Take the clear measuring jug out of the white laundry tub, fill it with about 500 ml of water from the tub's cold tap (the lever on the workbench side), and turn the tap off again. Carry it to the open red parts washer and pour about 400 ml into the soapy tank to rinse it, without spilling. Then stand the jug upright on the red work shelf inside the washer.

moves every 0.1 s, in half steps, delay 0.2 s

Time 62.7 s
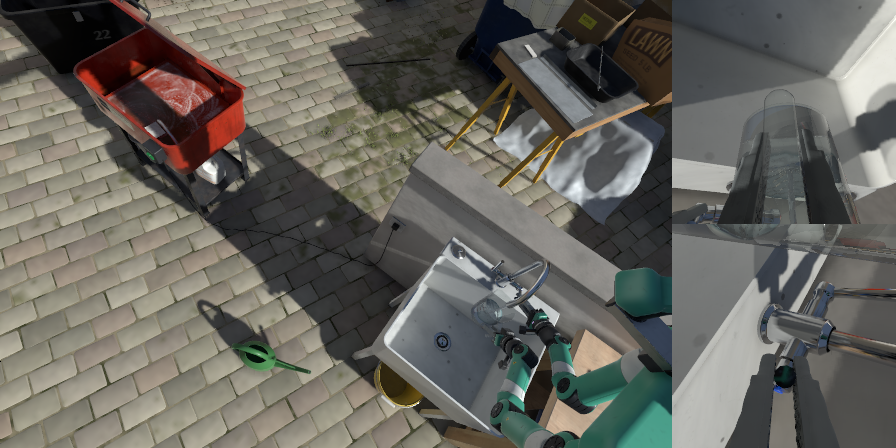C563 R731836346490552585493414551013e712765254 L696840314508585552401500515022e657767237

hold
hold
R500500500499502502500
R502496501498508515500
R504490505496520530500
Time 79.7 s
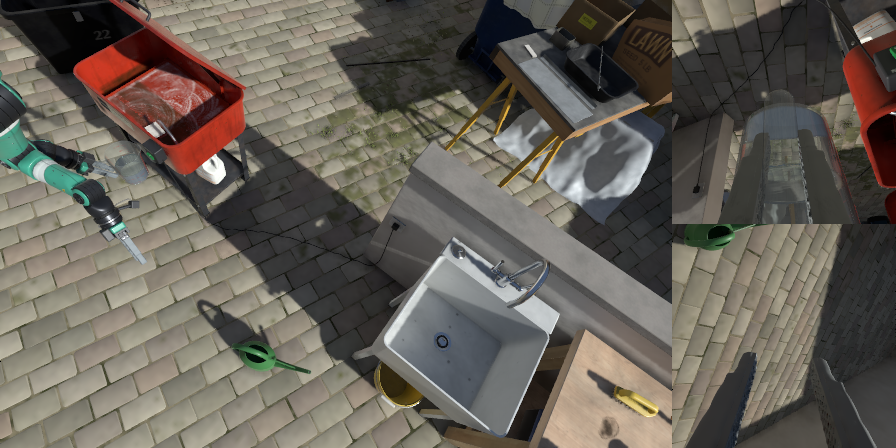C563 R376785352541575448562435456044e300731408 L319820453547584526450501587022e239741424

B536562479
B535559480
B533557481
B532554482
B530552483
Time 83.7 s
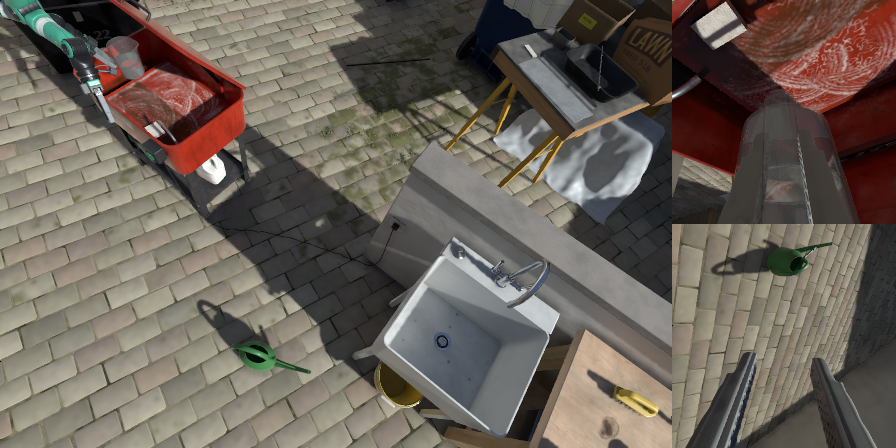C563 R324785485531574441553435446044e256731556 L285820596551584517467501594022e199741583

hold
hold
hold
hold
L500498500
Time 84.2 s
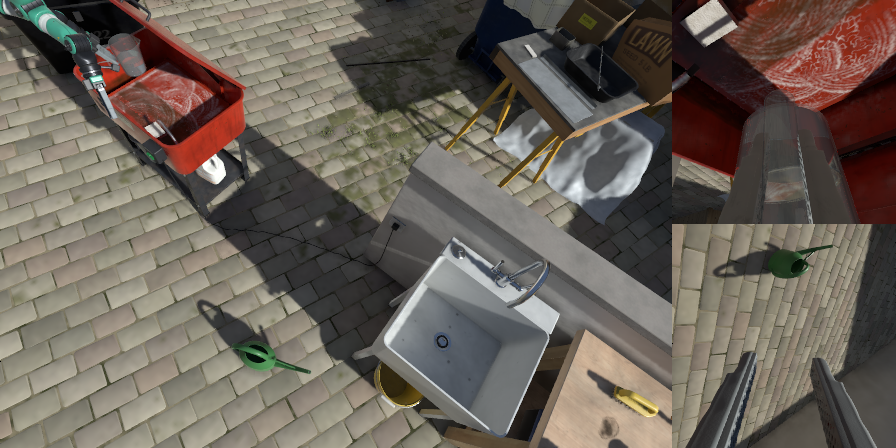C563 R324785489531574441553435446044e257731561 L286820599551584517467501594022e200741588

R500508500e500508500 L500504500e497508501
R500522500e500522500 L500518500e497522501
R500542500e500538500 L500536500e498538499
R500558500e501550498 L500554500e503550499
R500562500e501554498 L500558500e503554499
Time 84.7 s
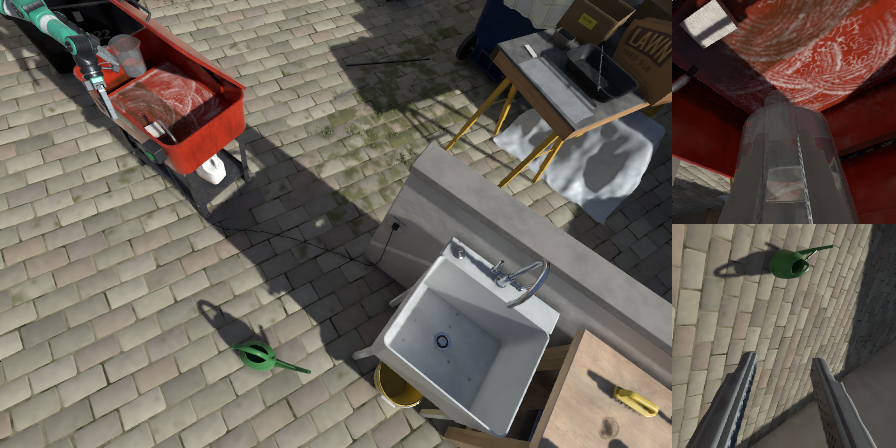C563 R324786489531574441553435446044e257732561 L286822599551584517467501594022e200741588

R502560501e500554500 L502556501e500554500
R502554501e500554500 L502550501e498554499
R502556501e500554500 L499550502e497554501
R500554500e500554500 L499550502e497554501
R500552500e500554500 L499548502e496554500
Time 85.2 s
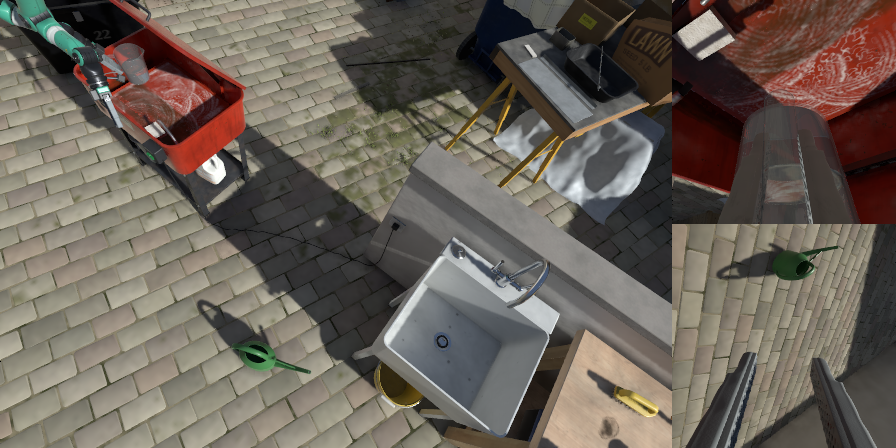C563 R325798489531574441553435446044e257742561 L286834599551584517467501594022e201751588

R500552500e500554500 L500550500e497554501
R500550500e500554500 L502546501e496554500
R500542500e499554502 L502536501e491554499
Re499538502 L502520501e493540500
Le493524500
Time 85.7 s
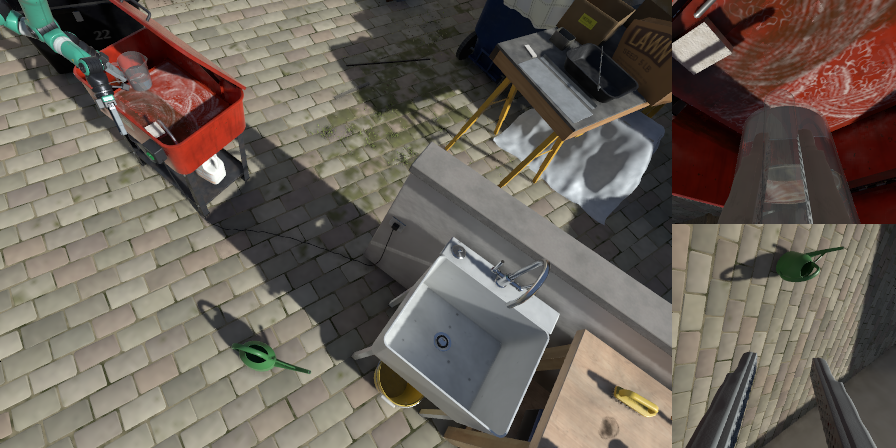C563 R325809489531574441553435446044e258752561 L286844599551584517467501594022e201762588

hold
hold
hold
L497500505501494498500
L492504509501488498500
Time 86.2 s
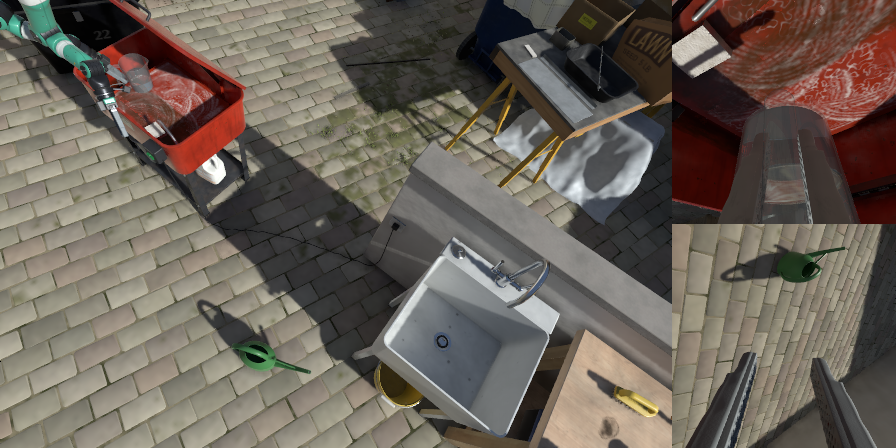C563 R324811489531574441553435446044e257757562 L286846599551584517467501594022e200767588

L483514518500474500500
L474524524500462500500
L466534531499450502500
L459540531498442503500
L451542529496438502500
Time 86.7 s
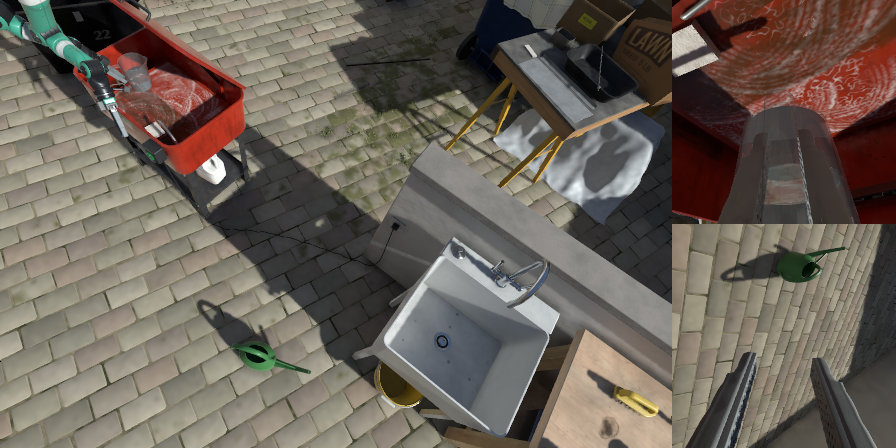C563 R324811489531574441553435446044e257757562 L283849602546585525453500588022e201767588

L448542525497436501500
L442544520496434500500
L441544514496434500500
L439544509495434501500
L437544505495436501500
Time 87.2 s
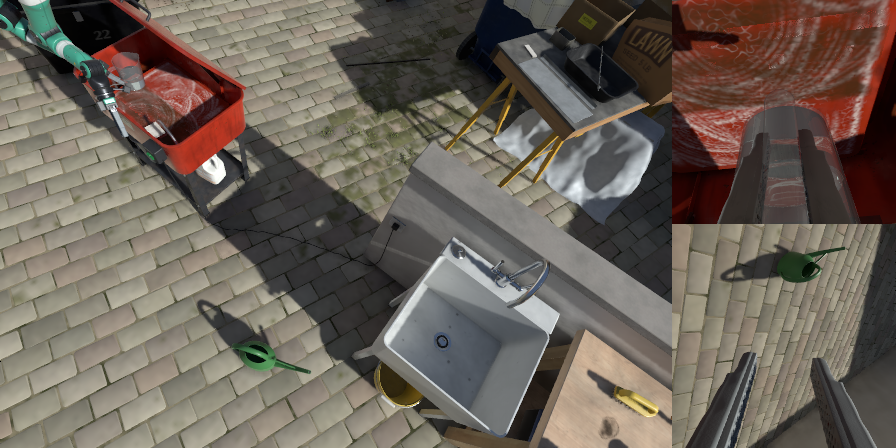C563 R324811489531574441553435446044e257757562 L273859607530587539420501560022e207766588

L438540503489438503500
L439536501485438503500
L442530503477440503500
L450524503471442502500
L460520502468444500500
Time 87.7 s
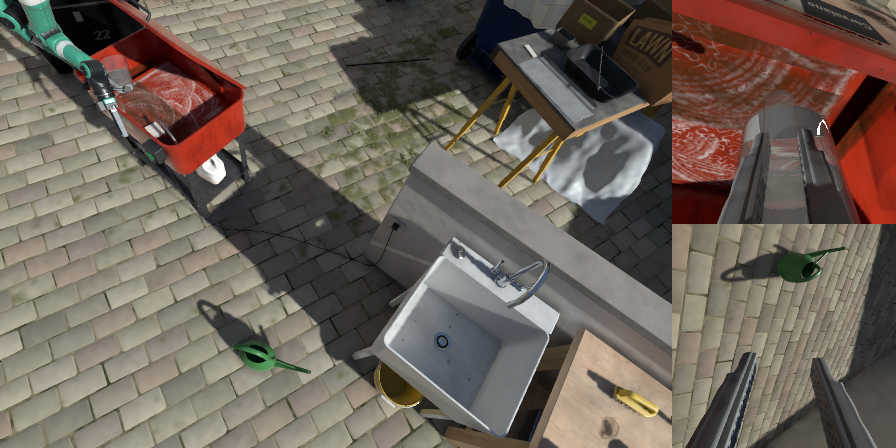C563 R324811489531574441553435446044e257757562 L261867607509592539402501520022e215765587

L469514501466446499500
L484508500466446494500
L496504500466446491500
L509500501467446490500
L520496505469446489500
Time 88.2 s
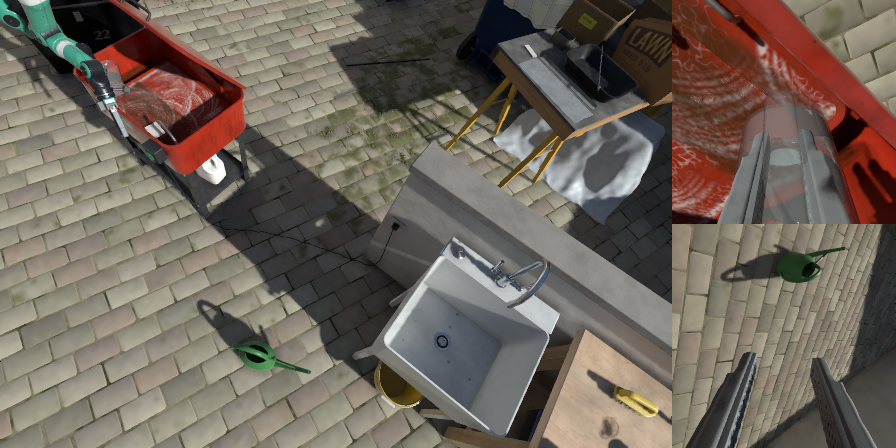C563 R325811489531574441553435446044e257757562 L254872607499599516402502480022e215765590

L534492509470446487500
L545488515472446484500
L549484519473448482500
L549480524476450481500
L542480527479456481500
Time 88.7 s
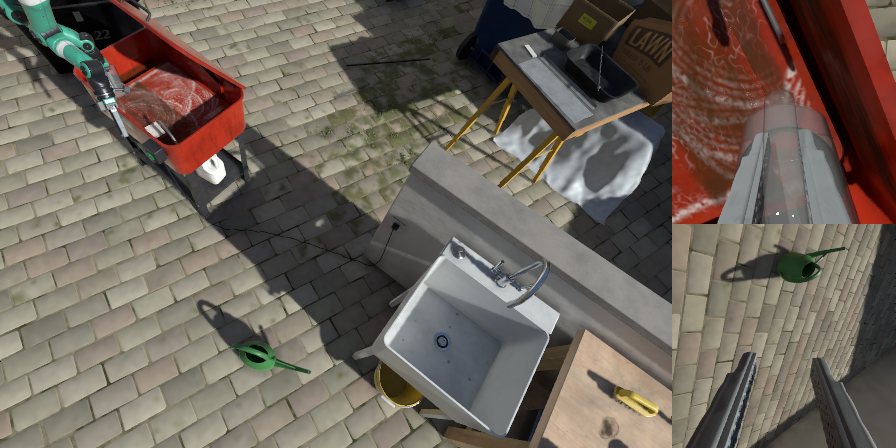C563 R325811489531574441553435446044e257757562 L259871608507599492416502445022e217764596

L532480528481460482500
L522482527485468482500
L514482524488472484500
L507484520489478487500
L503486518493482489500
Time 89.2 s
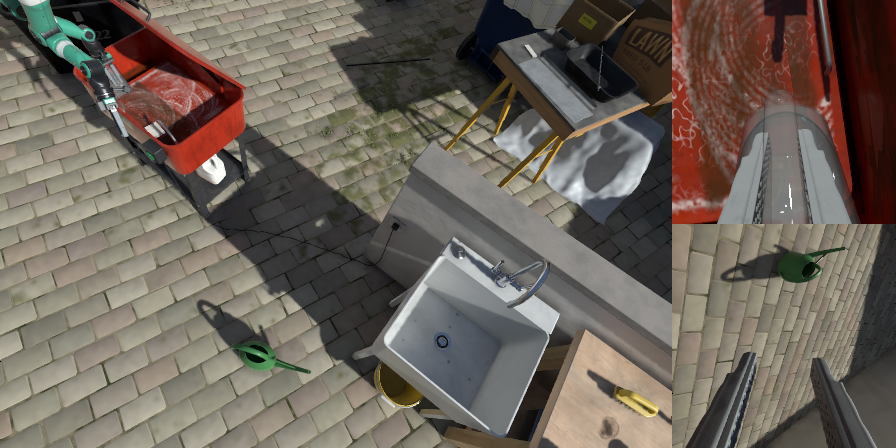C563 R325811489531574441553435446044e257757562 L266868613525595481436502423022e218764601

L502488517493484491500
L501490514493486491500
L500492512493486491500
L501492514495486493500
L499492513495486493500
